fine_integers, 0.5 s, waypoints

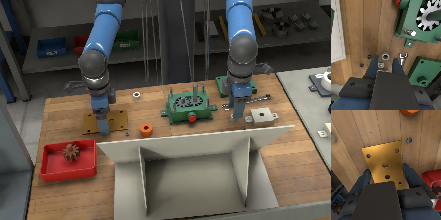R 536 -256 12, 0 0 -100, 100 9 0, 94. L 549 155 46, 0 0 -100, -99 -12 0, 40. Base. Camera 1353 -45 839, -72 -1 -70, 2 100 -4
53627,-25592,1225,21124,23185,6,9358,54853,15540,4588,-23456,20894,-2,4020,0,0,0

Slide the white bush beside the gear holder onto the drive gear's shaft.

53671,-25592,1191,21123,23179,16,7786,54843,15537,4590,-23461,20888,3,4020,-8,17,2
